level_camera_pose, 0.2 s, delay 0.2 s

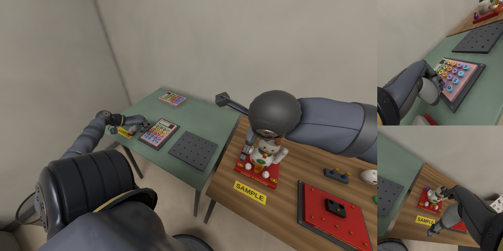R 195 331 258, 0 100 0, 67 0 74, 96, tips 15 -12 123, 21 106 124, 4 106 125, -13 107 122, -28 104 102. L -242 560 540, 34 94 9, -82 34 -47, 0, tips 21 -44 80, 18 -47 124, 6 -44 75, -10 -40 66, -22 -39 60. Base. Camera 602, 0 69 72, 100 0 0
R549583315500600500567500574096t500500500i500500500m500500500r500500500l500500500 L440640385534594509418534453000t500500500i500500500m500500500r500500500l500500500 B500500500

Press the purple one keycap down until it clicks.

L439645385533594509418533453000i500499500
